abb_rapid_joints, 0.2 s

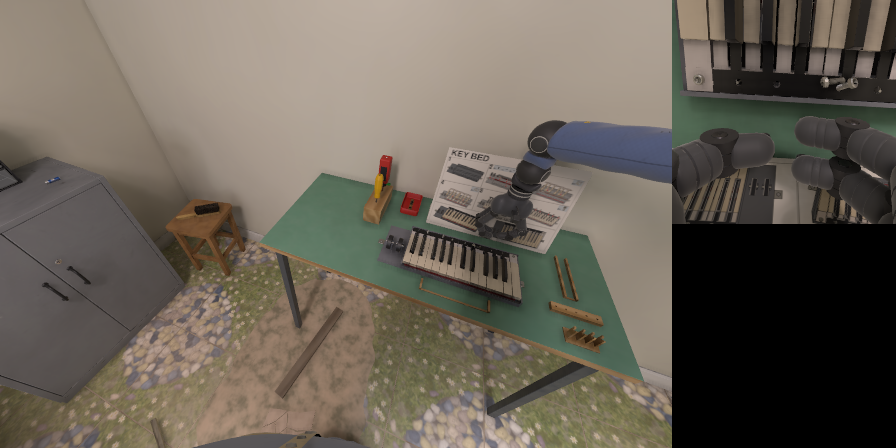R joints 99 46 -113 86 -74 7 52, 837 -420 62, 0 0 -100, 23 97 0, 13, tips 0 -18 159, 15 17 160, -15 17 160. Torso joints 686. Base. Camera 132 2 703, 71 14 -69, 19 -98 -1
MoveAbsJ [98.9,46.3,-113.3,85.6,-74.1,6.8,52.3], vmax, fine, tool0;
g_MoveTo 12.5;
Set_thumb [0.0,-18.4,158.8];
Set_index [15.2,16.6,160.2];
Set_middle [-15.2,16.7,160.2];
Set_torso [685.6];
Set_base [0.0,0.0,0.0];

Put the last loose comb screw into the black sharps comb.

MoveAbsJ [100.4,46.0,-115.7,86.4,-72.7,7.7,59.2], vmax, fine, tool0;
g_MoveTo 6.4;
Set_thumb [0.0,-15.4,157.8];
Set_index [15.2,13.7,159.7];
Set_middle [-15.2,13.8,159.7];
